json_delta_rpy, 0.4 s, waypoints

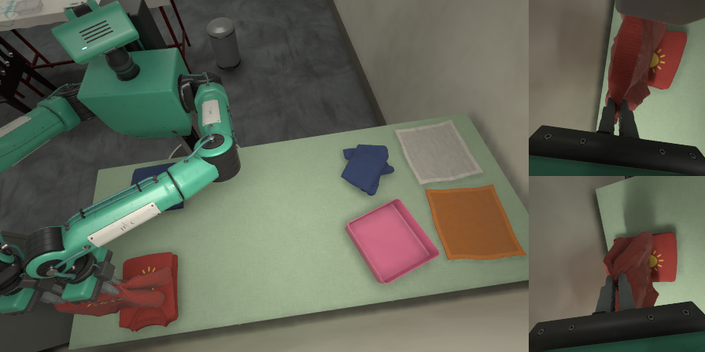R 737 -87 313, 32 4 -95, -94 -10 -32, 6. L 720 50 314, 32 3 -95, -94 -10 -32, 7. Base. Camera 721 471 947, -41 -4 -91, 4 100 -6

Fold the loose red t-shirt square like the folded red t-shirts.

{"right": {"position": {"x": 46.6, "y": 3.0, "z": -0.3}, "rotation": {"roll": 1.0, "pitch": -10.0, "yaw": 0.0}, "grip": 0.05}, "left": {"position": {"x": 51.3, "y": 5.3, "z": -0.2}, "rotation": {"roll": 1.1, "pitch": -10.3, "yaw": -0.4}, "grip": 0.05}, "base": {"forward": 0.0, "left": -0.2, "turn_left": -0.1}}
